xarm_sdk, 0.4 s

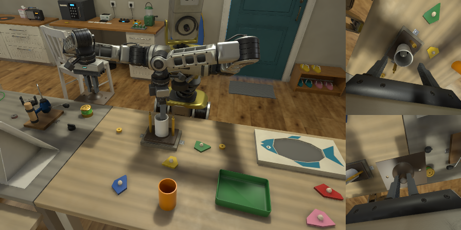R 346 -304 215, 0 0 -100, 1 -100 0, 19. L 344 -13 160, 0 0 -100, 91 41 0, 81. Base. Camera 1050 196 659, -79 -18 -58, -23 97 1
right.set_servo_cartesian([346.2, -303.6, 215.4, 180.0, 0.0, 0.6])
right.set_gripper_position(145)
left.set_servo_cartesian([343.8, -12.6, 160.2, -179.8, -0.1, 114.0])
left.set_gripper_position(625)
base.move(0.0, 0.0, 0.0)

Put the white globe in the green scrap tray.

right.set_servo_cartesian([346.1, -303.6, 216.0, 180.0, -0.1, 0.5])
right.set_gripper_position(3)
left.set_servo_cartesian([345.1, -13.1, 108.8, -179.8, -0.1, 114.0])
left.set_gripper_position(601)
base.move(0.0, -0.1, 0.0)
